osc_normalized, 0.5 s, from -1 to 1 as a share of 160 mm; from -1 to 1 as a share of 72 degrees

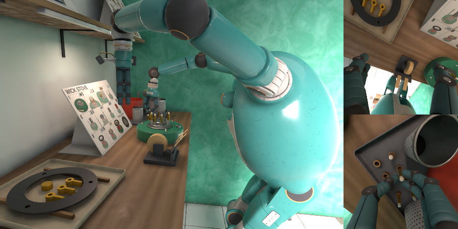R 635 -307 73, 9 1 -100, 97 -24 9, 1, tips 0 -10 145, 12 10 147, -12 6 146. L 501 287 263, 1 0 -100, 50 -87 1, 126, tips 0 75 145, 12 -74 147, -12 -74 147. Base. Camera 148 945 386, 26 -94 -24, -96 -27 4

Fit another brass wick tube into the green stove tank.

[-0.220, 0.413, 0.309, -0.002, 0.006, 0.198, 1.00, 0.000, 0.000, 0.000, 0.000, 0.000, 0.000, 0.000, 0.000, 0.000, 0.000, 0.000, 0.000, 0.000, 0.000, 0.000, -1.00, 0.000, 0.000, 0.000, 0.000, 0.000, 0.000, 0.000, 0.000, 0.000, 0.000, 0.000, 0.000]
